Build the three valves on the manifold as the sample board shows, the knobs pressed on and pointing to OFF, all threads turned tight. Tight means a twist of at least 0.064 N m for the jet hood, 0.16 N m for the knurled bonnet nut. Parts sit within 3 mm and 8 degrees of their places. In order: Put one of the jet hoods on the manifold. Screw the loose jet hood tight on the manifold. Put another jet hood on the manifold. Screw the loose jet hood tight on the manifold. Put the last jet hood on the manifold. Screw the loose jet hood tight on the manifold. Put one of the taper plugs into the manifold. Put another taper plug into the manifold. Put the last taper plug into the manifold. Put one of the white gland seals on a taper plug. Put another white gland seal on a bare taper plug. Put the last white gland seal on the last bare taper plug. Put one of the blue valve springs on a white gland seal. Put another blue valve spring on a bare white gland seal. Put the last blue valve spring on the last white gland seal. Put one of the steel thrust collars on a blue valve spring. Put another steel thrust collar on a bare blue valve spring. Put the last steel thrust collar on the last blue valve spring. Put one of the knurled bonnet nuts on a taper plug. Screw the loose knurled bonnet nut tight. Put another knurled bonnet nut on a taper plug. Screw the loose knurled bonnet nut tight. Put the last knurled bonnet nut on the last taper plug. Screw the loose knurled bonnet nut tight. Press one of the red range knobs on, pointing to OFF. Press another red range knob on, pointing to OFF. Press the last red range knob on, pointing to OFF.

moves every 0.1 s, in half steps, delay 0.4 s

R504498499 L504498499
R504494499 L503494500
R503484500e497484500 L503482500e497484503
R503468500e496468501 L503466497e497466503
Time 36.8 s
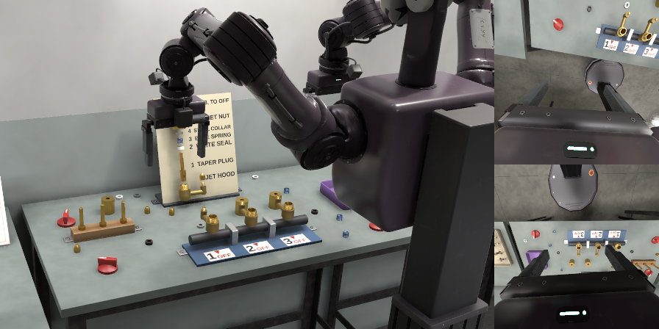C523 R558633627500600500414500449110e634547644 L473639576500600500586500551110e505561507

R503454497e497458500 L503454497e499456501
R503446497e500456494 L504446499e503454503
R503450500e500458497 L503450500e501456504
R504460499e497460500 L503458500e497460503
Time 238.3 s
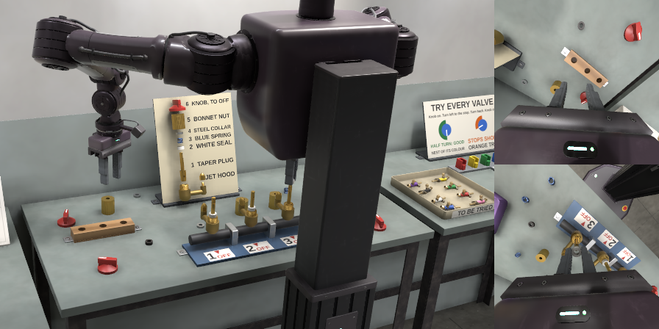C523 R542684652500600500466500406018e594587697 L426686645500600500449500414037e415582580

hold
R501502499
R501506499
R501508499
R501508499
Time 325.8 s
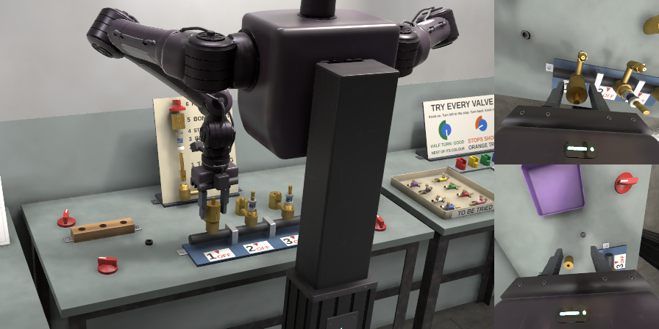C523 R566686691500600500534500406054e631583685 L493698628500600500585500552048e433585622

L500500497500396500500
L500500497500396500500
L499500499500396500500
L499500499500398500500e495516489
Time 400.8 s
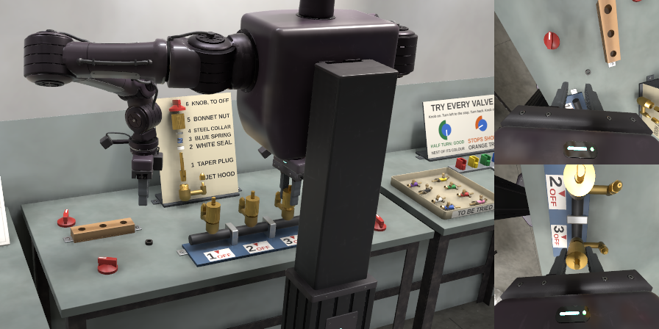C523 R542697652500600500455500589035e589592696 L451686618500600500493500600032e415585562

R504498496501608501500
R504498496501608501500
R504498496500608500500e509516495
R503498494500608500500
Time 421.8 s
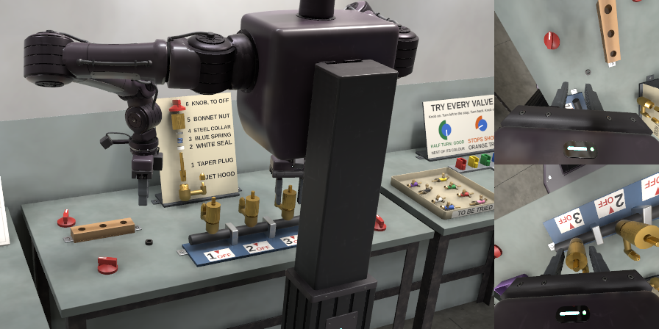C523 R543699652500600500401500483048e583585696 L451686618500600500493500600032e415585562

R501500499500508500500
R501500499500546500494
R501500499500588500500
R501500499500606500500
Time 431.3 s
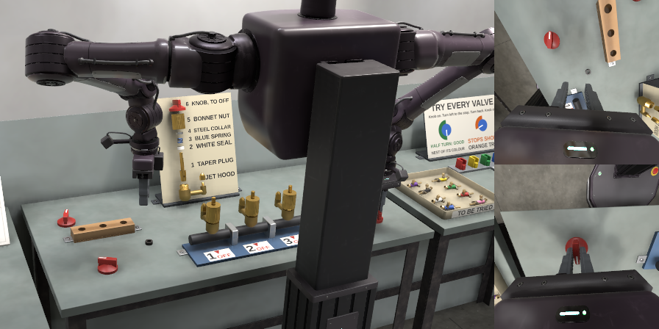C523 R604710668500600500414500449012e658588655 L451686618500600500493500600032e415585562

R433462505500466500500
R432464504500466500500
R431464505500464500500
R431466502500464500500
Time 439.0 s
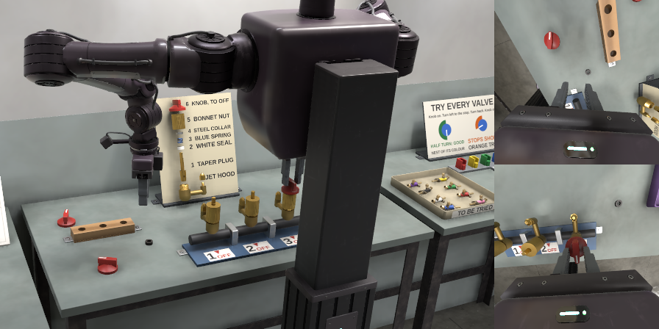C523 R543684652500600500590500543026e592582697 L451686618500600500493500600032e415585562

R512462519
R528470550
R546484569
R567500571
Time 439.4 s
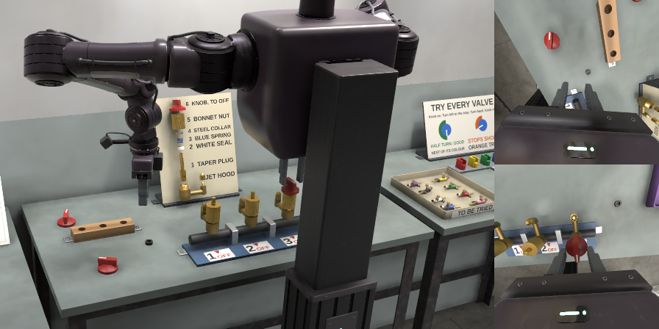C523 R543682652500600500590500543055e592581697 L451686618500600500493500600032e415585562

R583512562e613500462
R591518549e617518450
R586522542e612536441
R582526538
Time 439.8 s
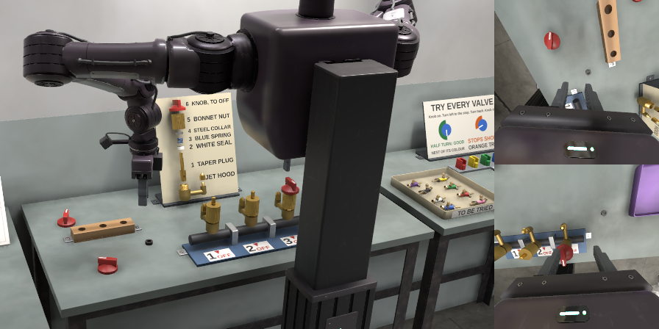C523 R550677664500600500590500543064e606577695 L451686618500600500493500600032e415585562

R566524532
R543522525e539518469
R524516516e520516484
hold
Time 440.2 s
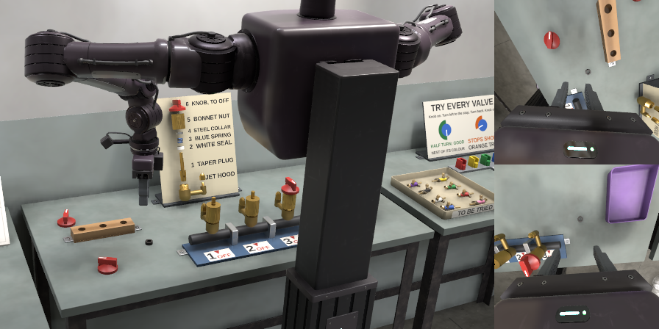C523 R571683676499600500590501543064e638582680 L451686618500600500493500600032e415585562

R501500499
hold
hold
hold
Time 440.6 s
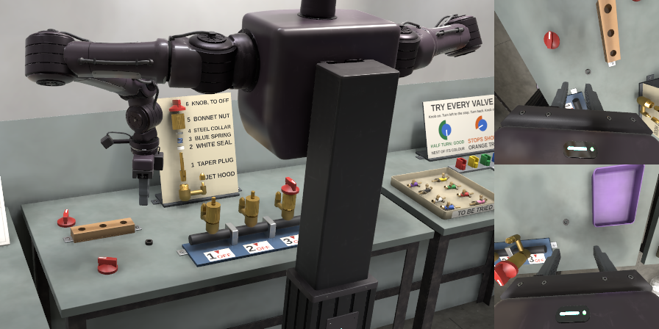C523 R577686680500600500590500543064e643585675 L451686618500600500493500600032e415585562

hold
R499498499
hold
hold
hold
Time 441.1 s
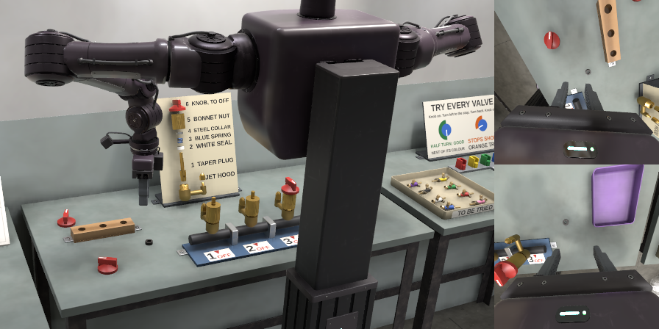C523 R577686680500600500590500543064e644585675 L451686618500600500493500600032e415585562

L492500486500488500515
L481504474500476500500
L470522460500472500500
L460540449501474501500
L455552443501474501500
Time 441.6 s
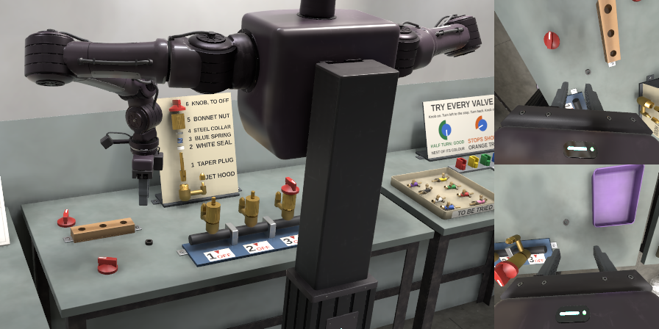C523 R577686680500600500590500543064e643585675 L451686618500600500493500600032e415585562

L455558443500474500500
L459556448500474500500
L463550455500472500500
L473536465500472500500
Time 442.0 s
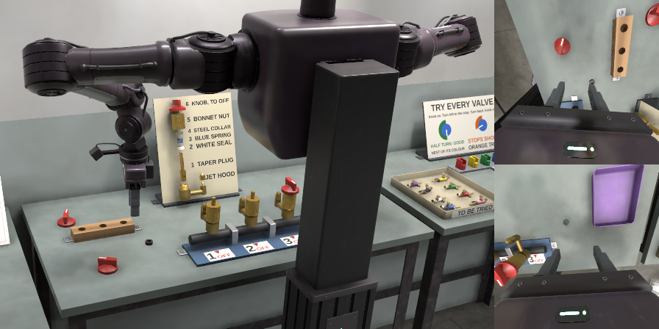C523 R577686680500600500590500543064e643585675 L445691610500600500475500597047e418587550

R501500499 L482524475501476501500
L492512488501486501500
hold
hold
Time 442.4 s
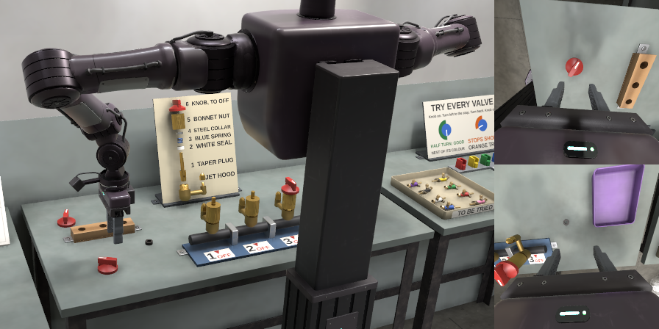C523 R577686680500600500590500543064e643585675 L435703599500600500455500589047e421588541

hold
hold
L501516499500498500500
L499534499500494500500
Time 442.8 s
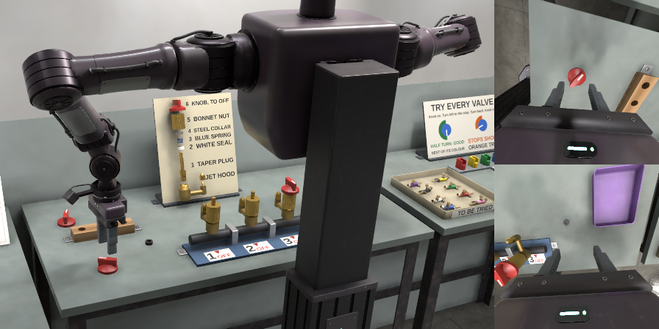C523 R577686680500600500590500543064e643585675 L433707596500600500445500584047e422588540

L499540499500494500500
L501538499501496499500
L501530499e494510522
L501518499e497510514
L503508497e500506508
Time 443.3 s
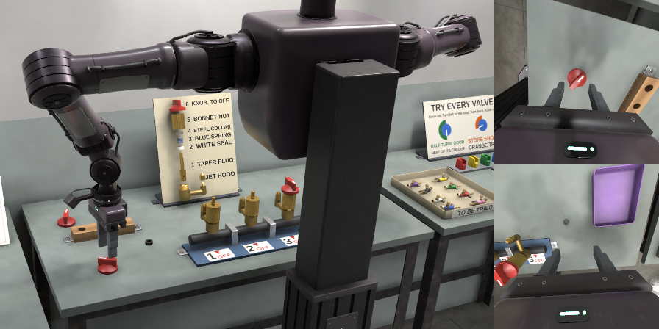C523 R577686680500600500590500543064e643585675 L433711596500600500443500582047e420589543

Le500502503
hold
L500498500500500500460
L501498499500500500460
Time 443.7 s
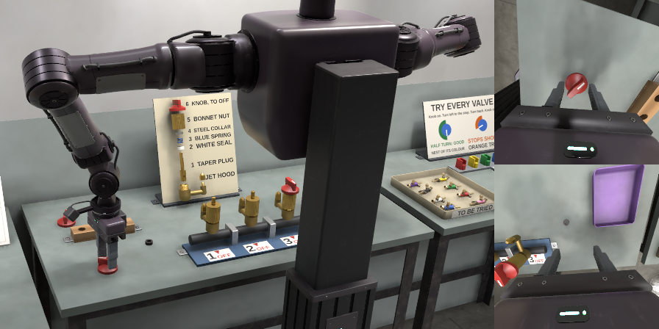C523 R576686680500600500590500543064e643586675 L433717596501600500442500581047e419591548

L501498499500500500460
L501498499500500500460
L501498499500500500470
L501500499
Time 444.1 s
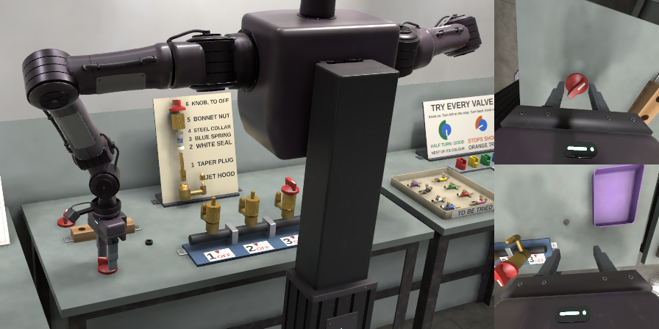C523 R577686680500600500590500543064e643585675 L433718596501600500442500581047e419591548

hold
hold
hold
hold
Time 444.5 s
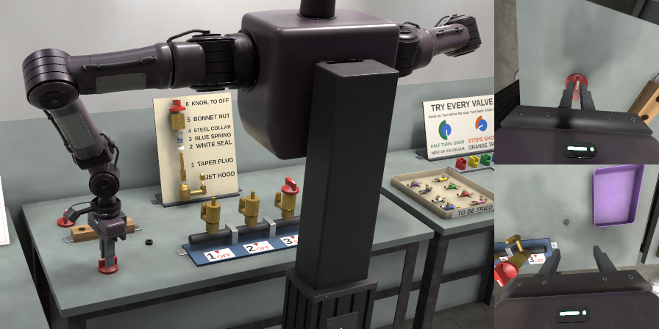C523 R577686680500600500590500543064e643585675 L433718596501600500442500581013e419591548

L508480503500486500500
L517458509499470501500
L535442519499466501500
L554436531500466500500
L565438543500466500500
L572444553500468500500
L573448560500466500500
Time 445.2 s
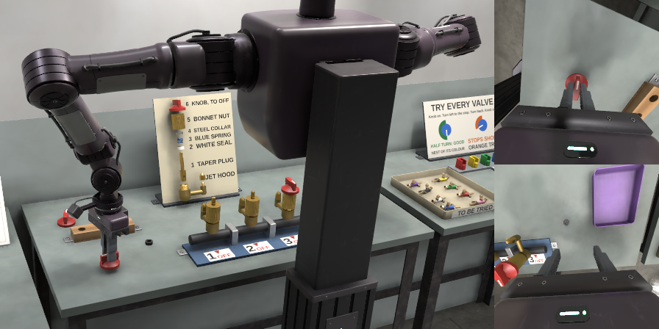C523 R576686680500600500590500543064e643585675 L434713597500600500433500574012e419590546

L572452562500466500500
L573456563500466500500
L575460564500466500500e494504624
L576462563500464500500
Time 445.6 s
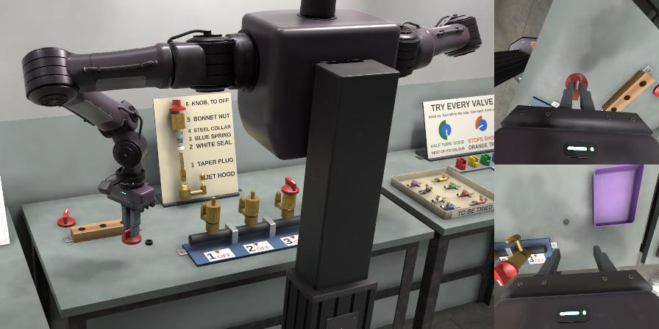C523 R577686680500600500590500543064e643585675 L448700606500600500417500555012e418590551

L579462560500464500500
L585464558499466499500e527486631
L586468553499466499500e540458636
L589470548500466500500e557448633
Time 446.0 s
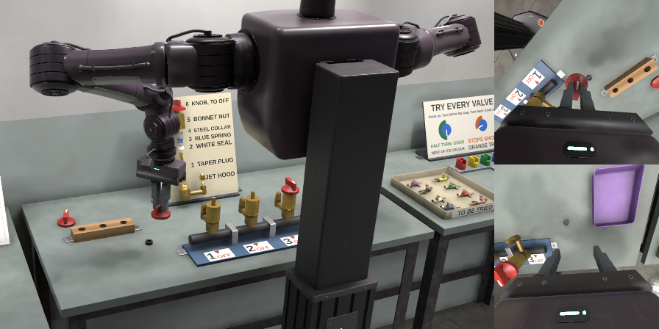C523 R577686680500600500590500543064e643585675 L465689622500600500404500530012e415592580

Re497500503 L594472541501466501500e569452619
L600476527501464499500e579466604
L603482516501464499500e579472590
L597488504500466500500e583482579
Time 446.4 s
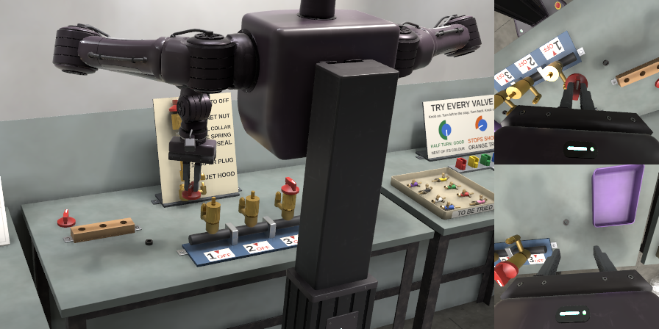C523 R577686680500600500590500543064e643585675 L481683634500600500400500507012e421588602

L586496495500466500500e576496563
L563508491501466499500
L541514491501468499500
L519510493499480499500
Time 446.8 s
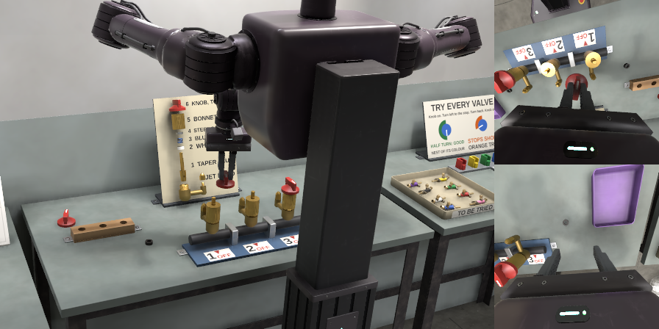C523 R577686680500600500590500543064e644585675 L505677641500600500402500478012e442579631

hold
L497500497501500499500
hold
L500498497
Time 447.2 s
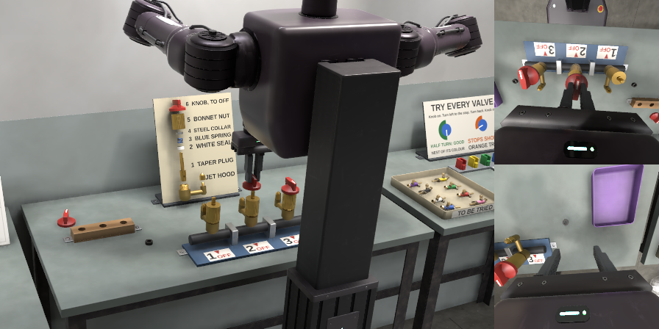C523 R577686680500600500590500543064e643585675 L518679640500600500410500457012e450582637

L500498497
L500502497500498500500
L499508496500494500500
L497512497500494500500
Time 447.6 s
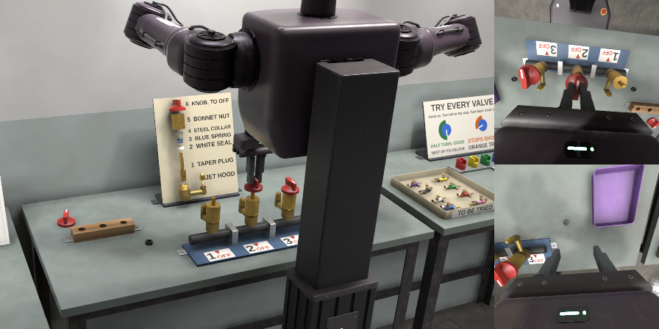C523 R577686680500600500590500543064e643585675 L518679640500600500411500455012e450582637

L497514497500494500500
L499512496
L500510497
hold
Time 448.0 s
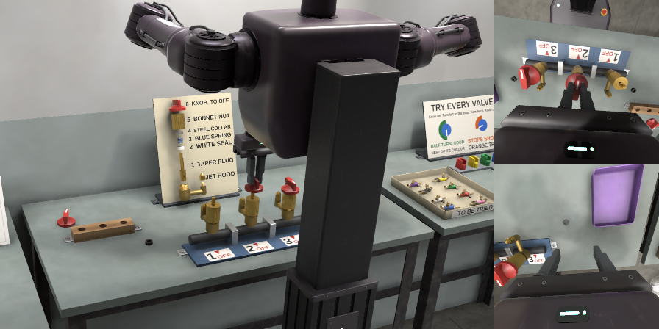C523 R577686680500600500590500543064e643585675 L518681640500600500412500452012e451584637

hold
hold
hold
hold
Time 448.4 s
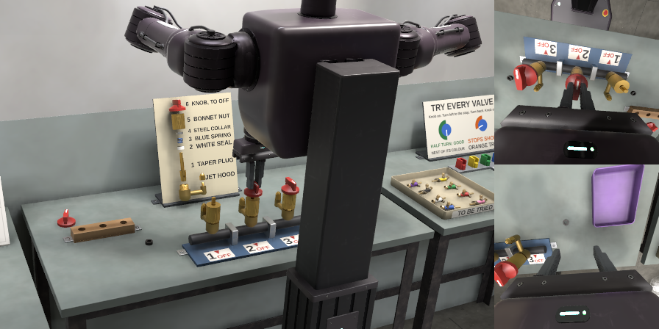C523 R577686680500600500590500543064e643585675 L518683640500600500413500451012e451585637

L497498497
hold
hold
L499500496
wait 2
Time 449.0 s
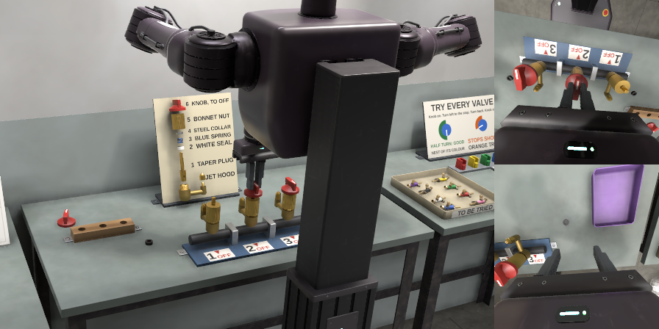C523 R577686680500600500590500543064e643585675 L518683640500600500413500451012e451585637

L500502497
L500506497
L499510499
L499512499
L499512496
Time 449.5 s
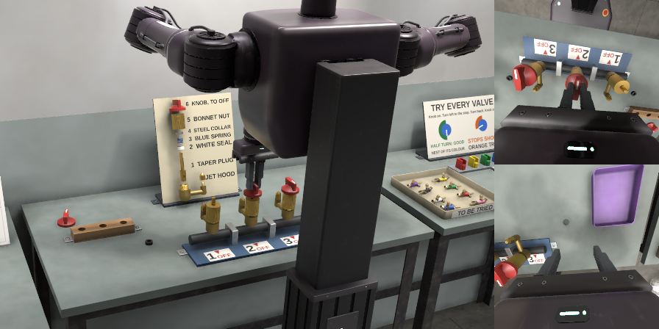C523 R577686680500600500590500543064e643585675 L518684640500600500413500451012e451585637

L499516496
L499520496
L497524497
hold
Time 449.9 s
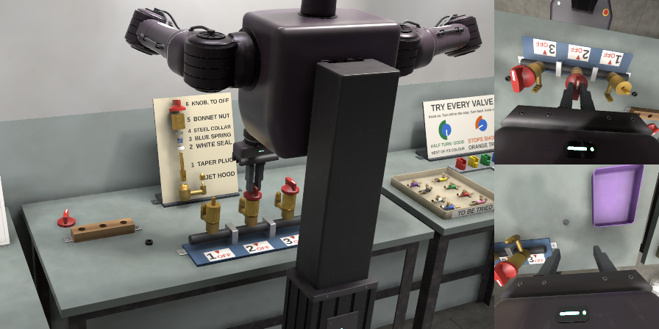C523 R577686680500600500590500543064e643585675 L518685640500600500413500451012e451586637

hold
L497516497
L497510497
L497504497
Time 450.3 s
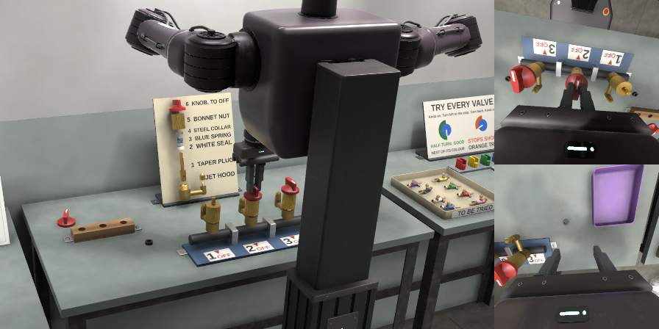C523 R577686680500600500590500543064e643585676 L518685640500600500413500451012e451586637

L497498497
L497496497
L499492496
hold
hold
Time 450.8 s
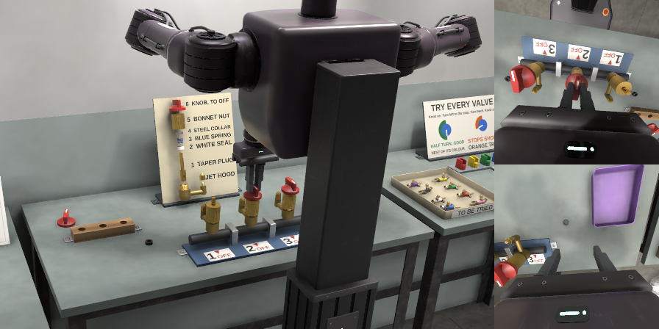C523 R577686680500600500590500543064e643585675 L518685640500600500413500451012e451586637

L500494497500500500514
hold
hold
hold
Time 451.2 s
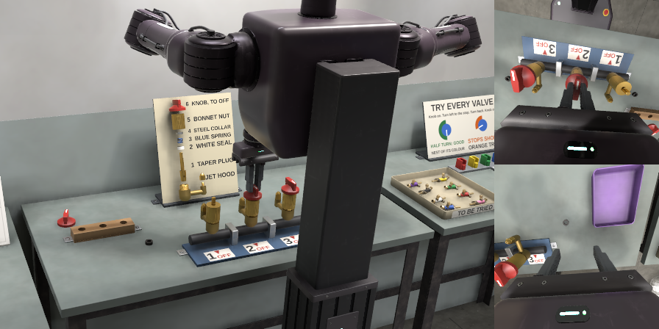C523 R577686680500600500590500543064e643585675 L518685640500600500413500451012e451586637

hold
L497500497
L497494497500492500506
L500484497500476500500
L494474497500466500500e497476497
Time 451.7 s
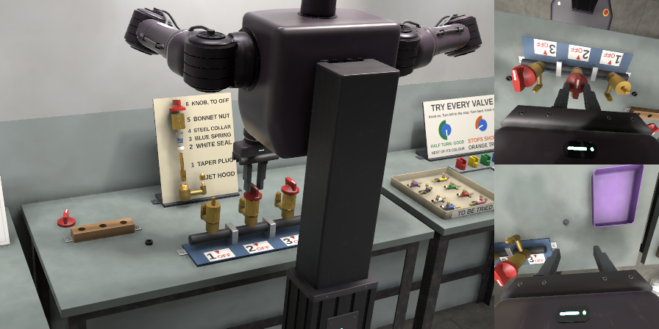C523 R577686680500600500590500543064e643585675 L518684640500600500413500451026e451586637

L483470497501464501500e492454494
L467474500501464501500e475464482
L449484501500464500500e451484466
L436494502499464499500e445498456
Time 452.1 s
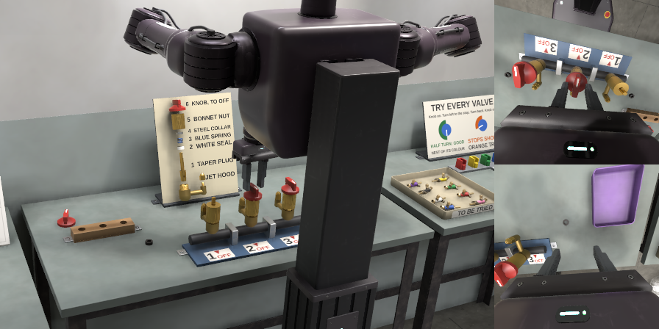C523 R577686680500600500590500543064e643585675 L518683640500600500418500443032e450586637

L432502501500464500500e446498455
L433506502500464500500
L435508504500464500500
L433512502500464500500
